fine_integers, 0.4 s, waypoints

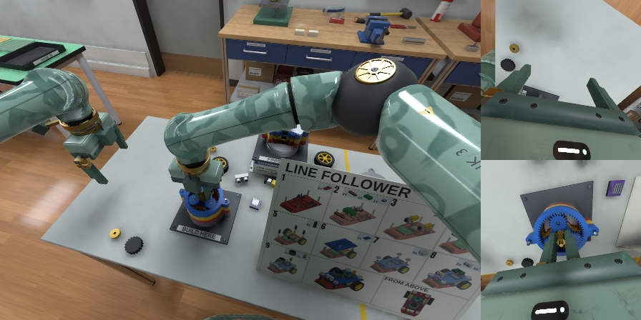R 419 98 101, -1 0 -100, -18 -98 0, 16. L 490 341 149, 1 0 -100, 100 -6 1, 110. Base. Head 0 50. Camera 144 0 567, 64 0 -77, 0 -100 0
41868,9831,10116,31270,-2842,-123,1638,49011,34139,14869,22863,21449,34,11000,0,0,0,17,8725

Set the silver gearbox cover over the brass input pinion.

41883,9765,11170,31276,-2833,-127,3037,48999,34124,14877,22864,21449,38,11000,2,-11,4,-9,8745
